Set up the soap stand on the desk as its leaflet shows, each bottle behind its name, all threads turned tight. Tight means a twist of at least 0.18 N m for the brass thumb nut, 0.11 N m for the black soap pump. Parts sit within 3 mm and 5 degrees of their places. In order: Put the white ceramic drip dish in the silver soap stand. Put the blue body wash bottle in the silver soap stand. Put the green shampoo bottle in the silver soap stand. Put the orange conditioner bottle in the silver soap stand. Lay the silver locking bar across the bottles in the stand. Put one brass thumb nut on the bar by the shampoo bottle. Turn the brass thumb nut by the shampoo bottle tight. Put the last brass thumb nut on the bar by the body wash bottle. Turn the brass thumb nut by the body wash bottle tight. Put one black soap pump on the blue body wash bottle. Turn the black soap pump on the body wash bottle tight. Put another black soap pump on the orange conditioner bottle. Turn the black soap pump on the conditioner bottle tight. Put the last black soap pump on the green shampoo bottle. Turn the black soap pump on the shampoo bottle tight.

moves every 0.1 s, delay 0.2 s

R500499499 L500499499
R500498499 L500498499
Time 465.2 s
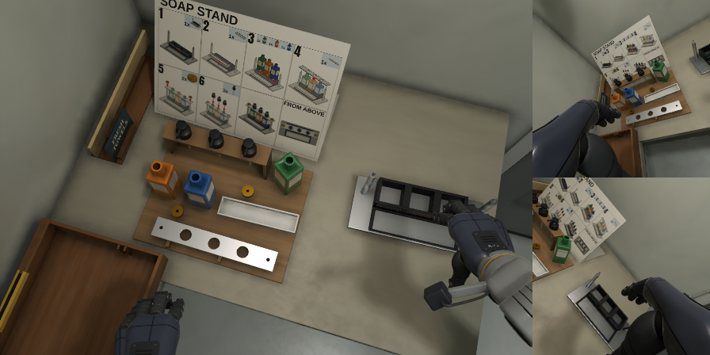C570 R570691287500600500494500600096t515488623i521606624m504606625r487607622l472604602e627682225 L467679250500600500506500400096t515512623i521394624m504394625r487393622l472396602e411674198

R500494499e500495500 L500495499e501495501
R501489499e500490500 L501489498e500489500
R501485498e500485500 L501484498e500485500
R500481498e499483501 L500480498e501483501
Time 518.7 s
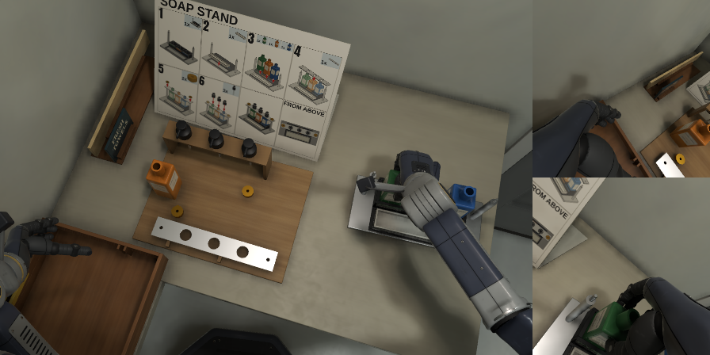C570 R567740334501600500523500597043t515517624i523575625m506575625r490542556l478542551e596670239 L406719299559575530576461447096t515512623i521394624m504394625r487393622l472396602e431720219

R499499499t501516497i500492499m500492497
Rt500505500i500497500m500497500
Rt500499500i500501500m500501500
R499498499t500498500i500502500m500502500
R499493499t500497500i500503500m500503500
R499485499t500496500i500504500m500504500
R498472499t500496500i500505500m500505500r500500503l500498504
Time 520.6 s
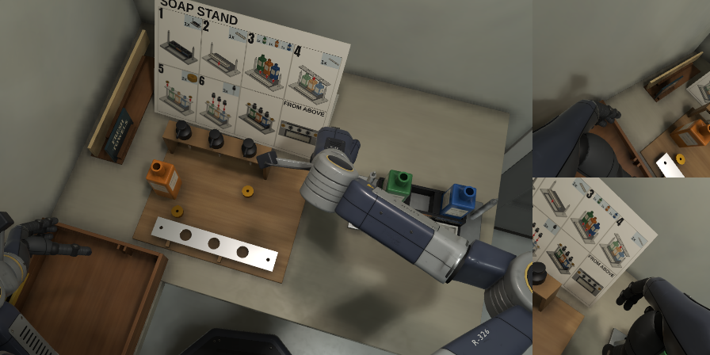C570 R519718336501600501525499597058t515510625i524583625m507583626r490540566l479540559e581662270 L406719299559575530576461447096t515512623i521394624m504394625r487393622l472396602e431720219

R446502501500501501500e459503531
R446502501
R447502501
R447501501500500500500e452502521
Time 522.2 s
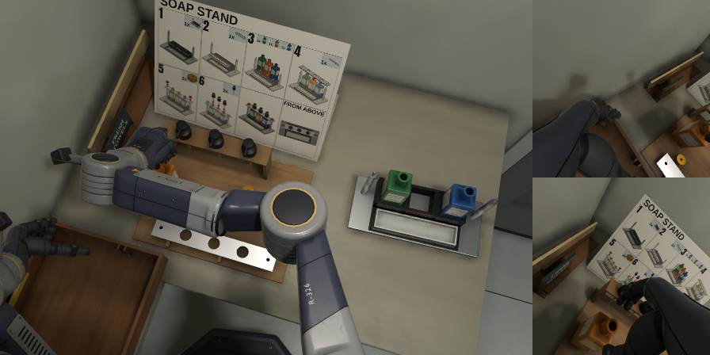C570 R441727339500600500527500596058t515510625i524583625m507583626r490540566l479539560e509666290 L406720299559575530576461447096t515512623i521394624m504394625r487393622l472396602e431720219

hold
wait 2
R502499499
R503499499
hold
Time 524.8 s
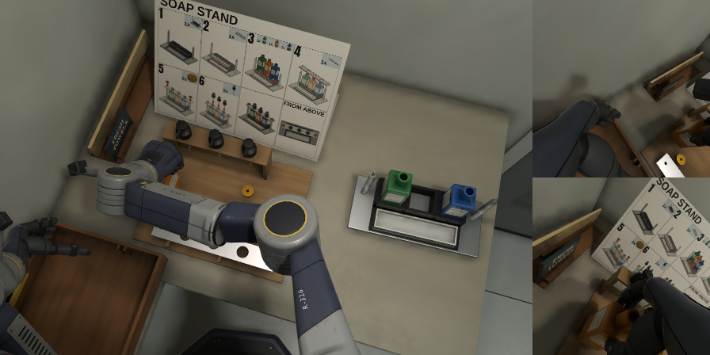C570 R442741339500600500529500596043t515517624i524575625m506575625r490540562l479540556e507672288 L406720299559575530576461447096t515512623i521394624m504394625r487393622l472396602e431720219

R501484499r500500497l500500498
R501472499
R501460499r500501498l500501498
R503451499e507477509
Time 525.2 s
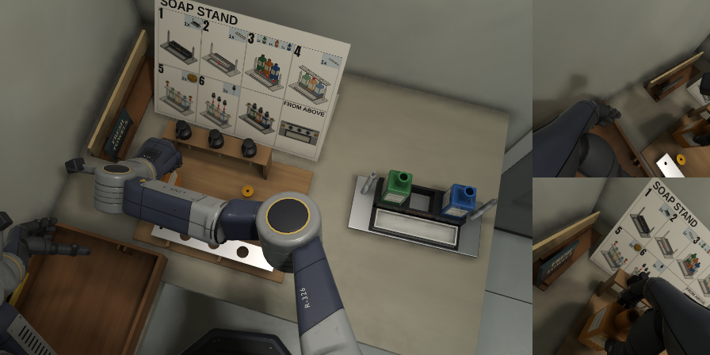C570 R442735339500600500529500596043t515517624i524575625m506575625r490540559l479540554e508670289 L406720299559575530576461447096t515512623i521394624m504394625r487393622l472396602e431720219

R507449498e511475509
R518452497r499501499l500501498e520478509
R530459497
R542471497500499500500
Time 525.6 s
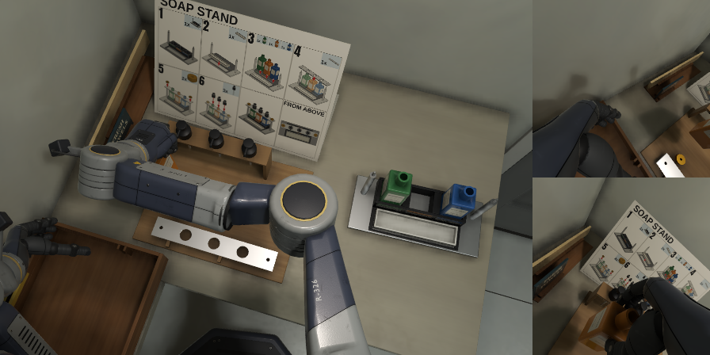C570 R445714339500600500529500596043t515517624i524575625m506575625r490541557l478541552e514660293 L406720299559575530576461447096t515512623i521394624m504394625r487393622l472396602e431720219

R549482496r500501499
R552489495e551498498
R552492495e549496495
R552493496e548498491
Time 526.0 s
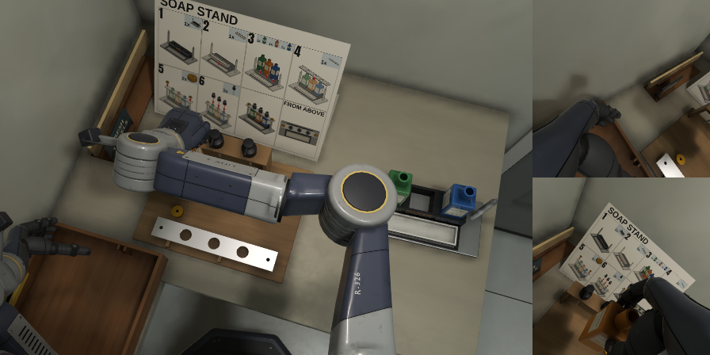C570 R465705338500600501528499596043t515517624i524575625m506575625r490542556l478542551e535658294 L406719299559575530576461447096t515512623i521394624m504394625r487393622l472396602e431720219

R552493496499499499500e550501486
R553493495e547500483
R553493495e547499479
R552493496500500500500e544499476
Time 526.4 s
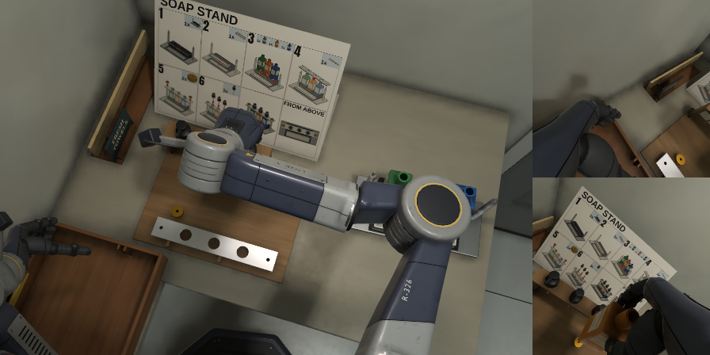C570 R489702336500600500527500596043t515517624i524575625m506575625r490542556l478542551e557657288 L406720299559575530576461447096t515512623i521394624m504394625r487393622l472396602e431720219

R551493496500499500500e543499472
R551493495e541499469
R552492495e537498467
R552492496e535499464
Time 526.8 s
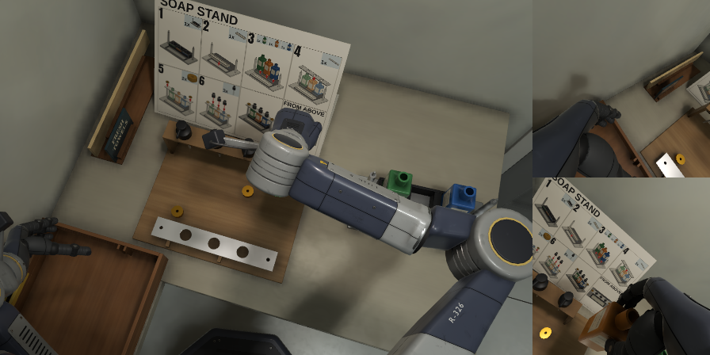C570 R512699334500600500526500597043t515517624i524575625m506575625r490542556l478542551e576657276 L406720299559575530576461447096t515512623i521394624m504394625r487393622l472396602e431720219

R551492496e531498463
R551493496e526501463
R551493496500499499500e523502462
R551493495e520500462
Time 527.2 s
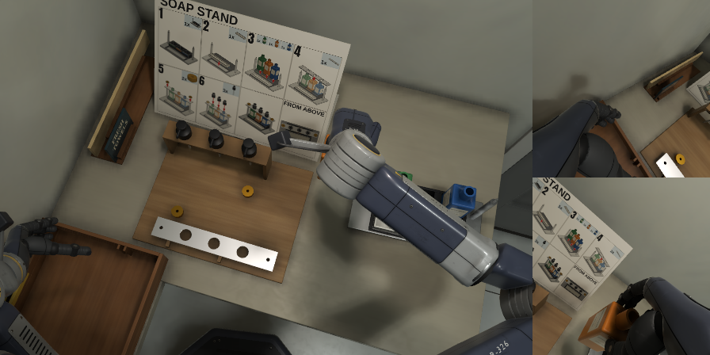C570 R535697333500600500526500597043t515517624i524575625m506575625r490542556l478542551e590657259 L406719299559575530576461447096t515512623i521394624m504394625r487393622l472396602e431720219

R551493495e517499463
R551493496500500500500e514499465
R551493496e510500469
R551495496e507501473
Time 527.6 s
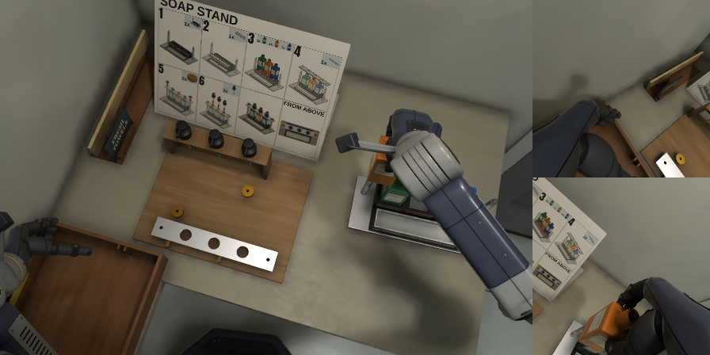C570 R559694331501600500525500597043t515517624i524575625m506575625r490542556l478542551e598657243 L406719299559575530576461447096t515512623i521394624m504394625r487393622l472396602e431720219

R548502496500499500500e505504475
R539518497
R529534497
R515544498
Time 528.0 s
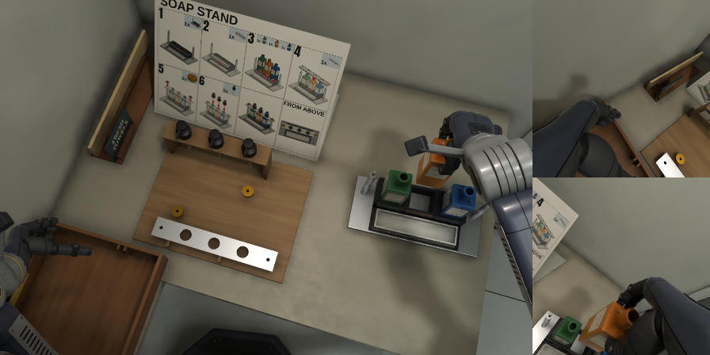C570 R580697330500600500524500597043t515517624i524575625m506575625r490542556l478542551e600660232 L406719299559575530576461447096t515512623i521394624m504394625r487393622l472396602e431720219

R504548499e494525494
R499546499e494522496
R498540499e493521498
R498528499t502520496i499490498r500501500e495514498
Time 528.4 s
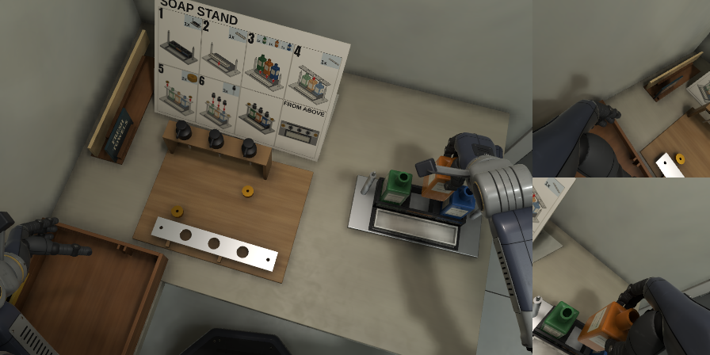C570 R584718330500600499524500597043t515517624i524575625m506575625r490542556l478542551e598671228 L406719299559575530576461447096t515512623i521394624m504394625r487393622l472396602e431720219

R499517499
R499508499
R498503499
hold
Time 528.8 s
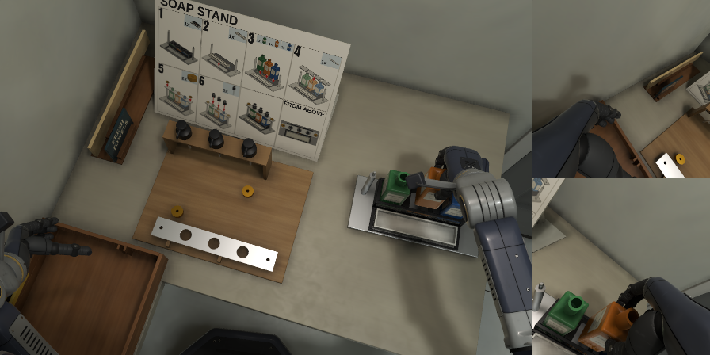C570 R584728330500600500524500597043t515517624i524575625m506575625r490543556l478542551e596675227 L406719299559575530576461447096t515512623i521394624m504394625r487393622l472396602e431720219

R499499499
R499499499
hold
hold
hold
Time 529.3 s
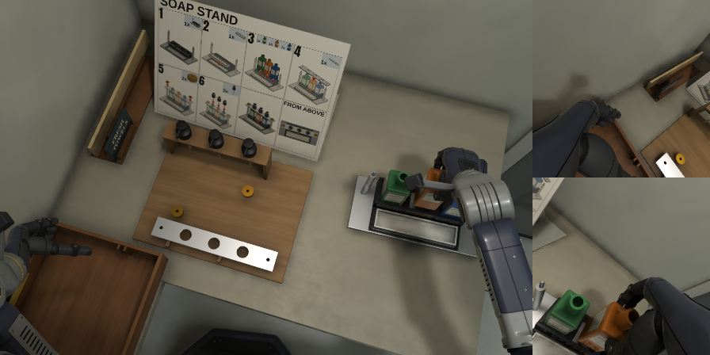C570 R584728330501600500524500597043t515517624i524575625m506575625r490543556l478542551e596676227 L406719299559575530576461447096t515512623i521394624m504394625r487393622l472396602e431720219

hold
R498498499
R497498499
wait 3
R499503499501499501500
